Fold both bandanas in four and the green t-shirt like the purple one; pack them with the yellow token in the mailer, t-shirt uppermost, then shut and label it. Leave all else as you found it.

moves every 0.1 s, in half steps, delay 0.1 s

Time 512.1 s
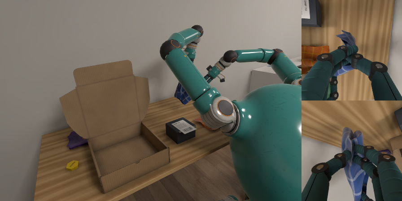C523 R563592507433572518474500403001t500491648i512512648m488508649e675559512 L537568506468595502456483588000t500495641i512503644m488492647e515528445

Ri500491498
Ri500491498
Rt500511495i500492496m500489495
Rt500522489i500484492m500481491
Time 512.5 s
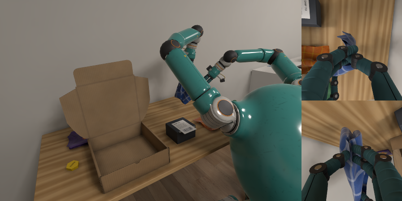C523 R563592507433572518474500403001t500489647i512507648m488508649e675559512 L537568506468595502456483588000t500495641i512503644m488492647e515528445

Rt500531482i500477487m500473486
Rt500532480i500475486m500472485
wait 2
R500498500 L500500500500502500500
R501494497499500498500 L499500498
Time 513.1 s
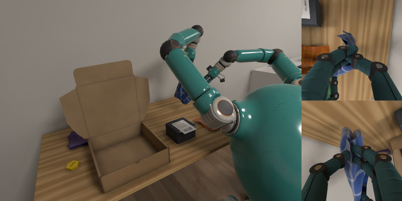C523 R563592507433572518474500403000t500490647i512507648m488507649e675559512 L537568506468595502456483588000t500495641i512503644m488492647e515528445

R502490495500500496500 L500498496499504498500
R504484491500500491500 L501498493501508497500
R504478486499500489500 L500498491501512497500
R506474483499498487500e485470490 L500498488500514496500
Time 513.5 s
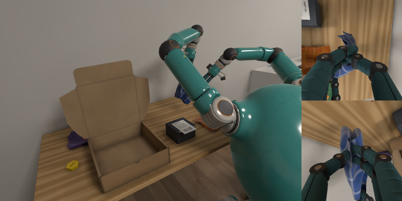C523 R564590505436575518474501403000t500490647i512507648m488507649e674557511 L537568505469595504460483590000t500495642i512503644m488492647e514528444

R508472482498498485500e482466487 L501498486500514496500
R507472480500498484500 L501496481500516496500
R508472477500500484500 L501496481500516496500
R507474476500500484500 L500498479499516494500e477510488
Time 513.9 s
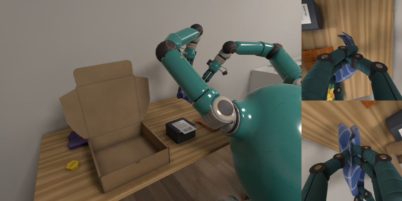C523 R566584501445582516476503403000t500490647i512507648m488507649e670550509 L538568502473596507470484594000t500495642i512503644m488492647e510528441

R509474475498498485500 L499498478499516494500e475514489
R508476473498498485500 L499498478498516497500e475514489
R509476475500500484500 L501498477500514496500
R509478472500500484500 L503498476500516496500
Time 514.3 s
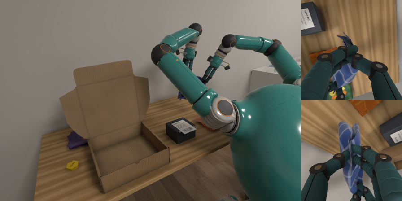C523 R568579496454588515477505403000t500490647i512507648m488507649e665545506 L538567498477597510480486597000t500495642i512503644m488492647e505530438

R509480470500500484500 L502498474498516497500
R508480468500500484500 L501498472499516498500e479512487
R507482464501500486500 L501498470499516498500e475518489
R506484462499500487500 L500500468499516498500
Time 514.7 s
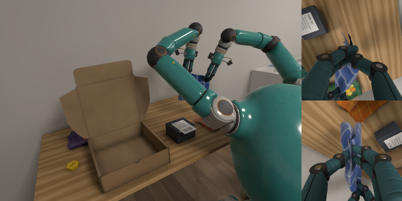C523 R570574489465592516478508403000t500490647i512507648m488507649e660539503 L538567492480597512492486599000t500495642i512503644m488492647e501532435

R505484460499498487500 L501500465499516498500
R504484459501498486500e463490486 L502498462499516498500
R502484455501500486500e460490486 L501498461499516498500
R503486452501500486500 L501498461499516498500e479512479
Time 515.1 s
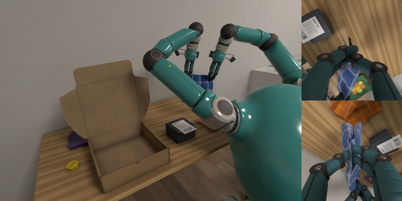C523 R571571480474595516480510403000t500490647i512507648m488507649e653535499 L539567484483598514504486599000t500495642i512503644m488492647e496534431

R503486452502500487500 L503498460499516498500e478518485
R503488457500500488500 L502500462499514498500
R503492464500500488500 L500500468499512498500
R501494470500500491500 L502498474499510498500
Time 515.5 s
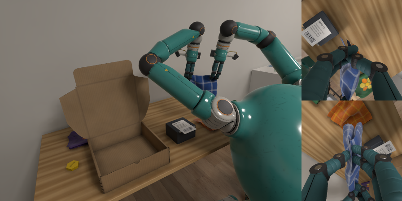C523 R572568471483597516481513403000t500490647i512507648m488507649e646531494 L539567476486598516514486598000t500495642i512503644m488492647e492537427

R500496479 L501500481499506498500
R500498488501500497500 L500500488
R500500496 L502500495500502500500
hold
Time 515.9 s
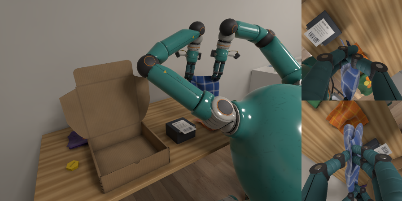C523 R572567466487598517481514403000t500490647i512507648m488507649e643529492 L539566472487598516518486597000t500495642i512503644m488492647e490538424

hold
hold
hold
hold
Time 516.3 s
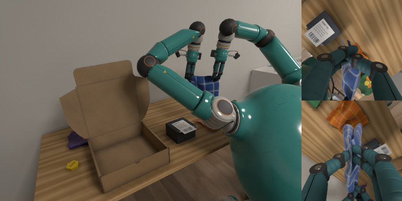C523 R572567466487598517481514403000t500490647i512507648m488507649e643529491 L539566472487598517518486597000t500495642i512503644m488492647e490538424

hold
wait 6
B500502504
B500507513
B500513524
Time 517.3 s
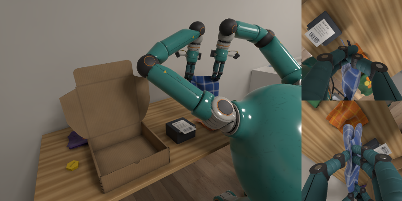C523 R571567466487598516482514403000t500490647i512507648m488507649e642529491 L538566471487598516518486597000t500495642i512503644m488492647e490538423

R496500497 B499519534
B499524543
B499528551
B499531558
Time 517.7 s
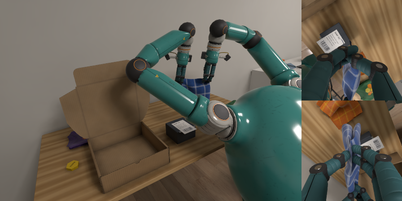C523 R556567458485598515493514401000t500490647i512507648m488507649e626529491 L522566459485598515507486599000t500495642i512503644m488492647e481538409

B498534563
B497536566
B497536568
B498536567
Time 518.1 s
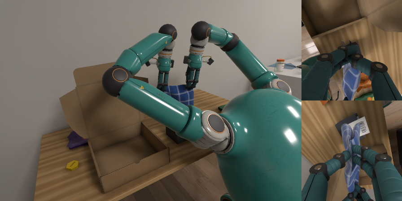C523 R531567439483598512512514402000t500490647i512507648m488507649e595529486 L498566435483598512488486598000t500495642i512503644m488492647e467538378

B498535565
B498533562
B498531558
B499528551
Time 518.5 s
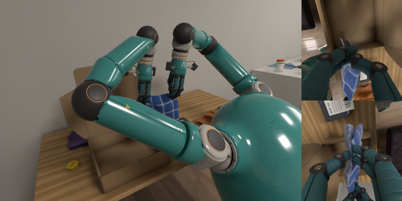C523 R510567417481598508530514406000t500490647i512507648m488507649e564529474 L479567406481598508469486594000t500495641i512503644m488492647e460538344

B499523543
B499518534
B500513525
B500508514
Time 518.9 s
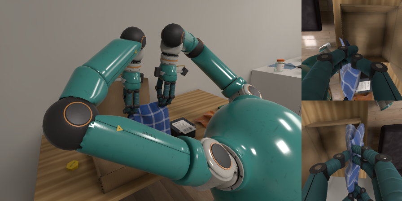C523 R500567400480598506541514410000t500490647i512507648m488507649e544529463 L470566385480598506458486590000t500495641i512503644m488492646e458538319

hold
hold
hold
hold
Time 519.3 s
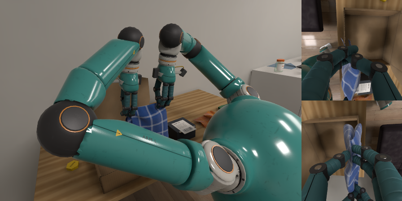C523 R499567398480598506543514411000t500490647i512507648m488507649e540529460 L469566383480598506457486589000t500495641i512503644m488492646e458538315

hold
hold
hold
hold
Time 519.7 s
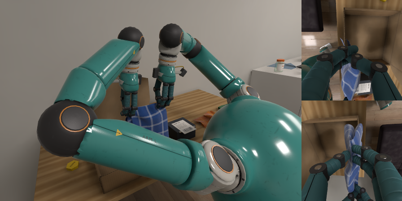C523 R499567398480598506543514411000t500490647i512507648m488507649e541529460 L469566383480598506457486589000t500495641i512503644m488492646e458538315

hold
hold
hold
hold
hold
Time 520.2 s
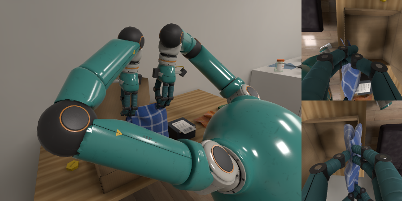C523 R499567398480598506543514411000t500490647i512507648m488507649e540529460 L469566383480598506457486589000t500495641i512503644m488492646e458538315

hold
R498500501 L498500501
L496500500
R494500501502500499500 L494500501
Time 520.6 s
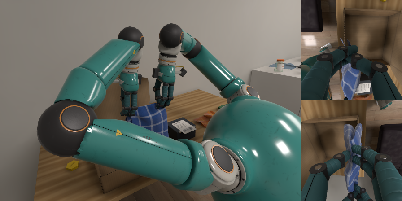C523 R499567398480598505543514411000t500490647i512507648m488507649e540529460 L469566383480598506457486589000t500495641i512503644m488492646e458538315

R489500501 L491500500502500499500
R487502501502498499500 L488502500
R485502502502498499500 L485502502503498498500
R483504503503500498500 L481504504503498498500
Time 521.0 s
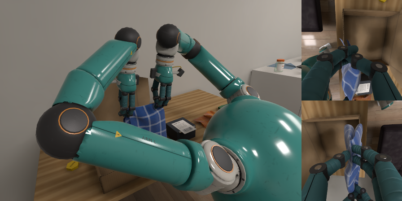C523 R496568399480598507544515411000t500490647i512507648m488507649e539529459 L467567383480598506457485589000t500495641i512503644m488492646e458539314

R480504504503500498500 L479504503503498498500
R477506504503498496500 L478506501503498498500
R475508505504498495500 L476508502505500497500
R475510505505498497500 L474512503504500495500
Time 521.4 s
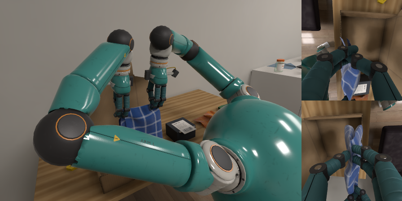C523 R492569399483598509545516412000t500490647i512507648m488507649e537531457 L462568384482598509455484588000t500495641i512503644m488493646e457541313

R474512503505498497500 L474514503504498495500
R474518503 L474516503
R474522503503500496500 L474520503503500496500
R474526503503500496500 L474526503
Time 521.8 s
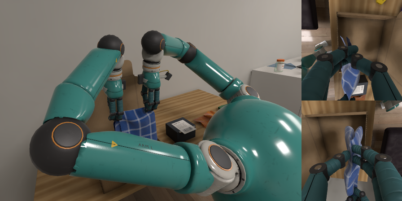C523 R486572400485598511546517413000t500490647i512507648m488507649e534533455 L456571384485598511454483587000t500495641i512503644m488493646e456544311

R474528503503500496500 L476530502503500496500
R479530503e490508494 L480532502
R485534502503500496500 L483534503503500496500
R492534502 L489532501
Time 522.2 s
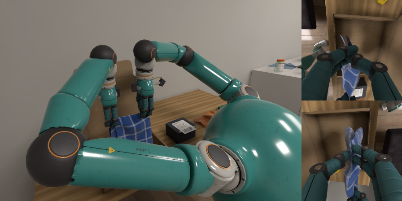C523 R481578401488598513546517413000t500490647i512507648m488507649e530536453 L452578385487598513454483587000t500495641i512503644m488493646e454547309

R495534503501502497500 L493532499503502496500
R497532502 L497534499
R497536499501500497500 L498536501501500497500
R499536498 L498536501501500497500
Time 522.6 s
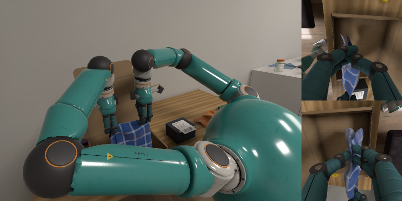C523 R480586401490598514546517413000t500490647i512507648m488507649e528539454 L450585385490598514454483587000t500495641i512503644m488493646e454551307

R498536501503500498500 L498536501e502506487
R498536501 L497536499502500499500
R498536501501500497500 L498534501501500497500
R498534505 L497534504501500497500
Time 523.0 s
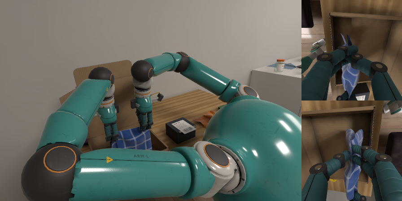C523 R480593401491598516546518413000t500490647i512507648m488507649e526543454 L450593385491598515454483587000t500495641i512503644m488493646e454553305

R496534509e497512511 L496534509
R493532513e500510512 L495532512
R492530514 L494532515
R491532517 L492532514
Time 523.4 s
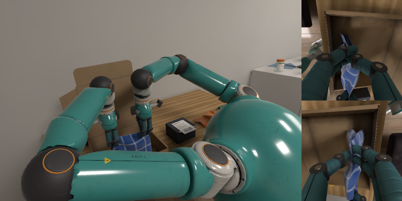C523 R479601403492598515546517413000t500490647i512507648m488507649e525546456 L449600387492599515454483587000t500495641i512503644m488493646e453555305

R491530517 L490530515
R491528517 L491528517
R491528517 L492528518503500501500
R490528519501500502500 L490528519
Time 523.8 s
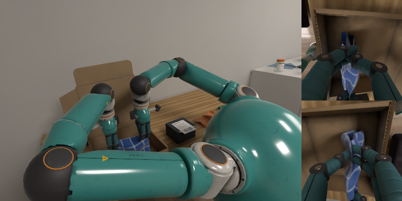C523 R477607407492598515546517413000t500490647i512507648m488507649e524549459 L447606391492599515454483587000t500495641i512503644m488493646e451556308

R489526522 L488526520
R489524522 L488524523
R488524523 L489524522
R488526523 L489526522
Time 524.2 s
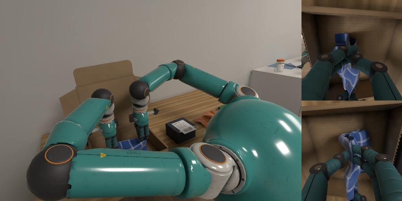C523 R475613412491598516546518413000t500490647i512507648m488507649e524553462 L445612395492598516454482587000t500495641i512503644m488493646e449558311

R488524523e500508509 L488524523503500501500
R488524523503500501500 L488524523
R488524523 L488524523
R488526523 L488524523e495500524
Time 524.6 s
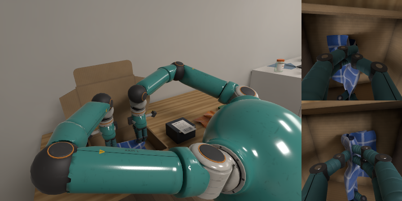C523 R472618416491598517546519413000t500490647i512507648m488507649e524555464 L442617400491598517454481587000t500495641i512503644m488493646e447560316

R486524524 L488526523
R488524523 L488524523501500502500
R488524523501500502500 L489526522
R488524520 L489524522503500501500
